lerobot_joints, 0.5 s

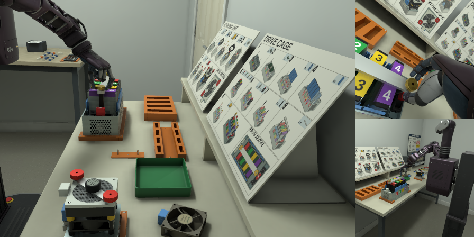R joints 127 50 -136 132 57 -65 101, 454 -184 177, -2 0 -100, 98 -22 -1, 34, tips 13 16 104, 20 62 105, 5 62 105, -8 34 51, -18 33 46. Torso joints 648. Base. Camera 585 -1165 458, 12 92 -37, 99 -11 6
{"j1.pos": 126.7, "j2.pos": 49.7, "j3.pos": -135.9, "j4.pos": 131.6, "j5.pos": 57.2, "j6.pos": -65.2, "j7.pos": 101.2, "grip.pos": 42, "thumb_x.pos": 12.8, "thumb_y.pos": 15.9, "thumb_z.pos": 104.1, "index_x.pos": 20.2, "index_y.pos": 62.1, "index_z.pos": 105.2, "middle_x.pos": 5.0, "middle_y.pos": 62.3, "middle_z.pos": 104.9, "ring_x.pos": -7.9, "ring_y.pos": 34.4, "ring_z.pos": 51.2, "little_x.pos": -17.6, "little_y.pos": 33.1, "little_z.pos": 46.2, "t1.pos": 648.2, "forward.pos": 0.0, "left.pos": 0.0, "turn_left.pos": 0.0}

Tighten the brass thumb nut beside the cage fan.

{"j1.pos": 118.2, "j2.pos": 66.0, "j3.pos": -125.3, "j4.pos": 119.7, "j5.pos": 90.1, "j6.pos": -40.3, "j7.pos": 8.7, "grip.pos": 42, "thumb_x.pos": 13.0, "thumb_y.pos": 16.0, "thumb_z.pos": 104.1, "index_x.pos": 20.2, "index_y.pos": 62.2, "index_z.pos": 105.2, "middle_x.pos": 5.0, "middle_y.pos": 63.3, "middle_z.pos": 104.9, "ring_x.pos": -7.9, "ring_y.pos": 34.1, "ring_z.pos": 54.3, "little_x.pos": -17.9, "little_y.pos": 32.9, "little_z.pos": 48.1, "t1.pos": 648.4, "forward.pos": 0.0, "left.pos": -0.2, "turn_left.pos": 0.0}
